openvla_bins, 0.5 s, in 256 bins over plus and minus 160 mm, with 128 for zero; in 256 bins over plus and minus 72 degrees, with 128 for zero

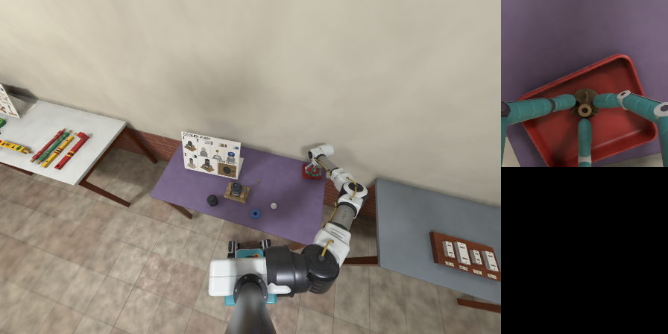R 453 44 1326, 1 48 88, -48 -77 42, 24, tips 0 -18 200, 16 9 200, -16 9 199. Base. Camera 1216, -1 -48 -88

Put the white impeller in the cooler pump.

115 126 102 129 121 115 38 128 128 128 128 128 128 128 128 128 128 128 128
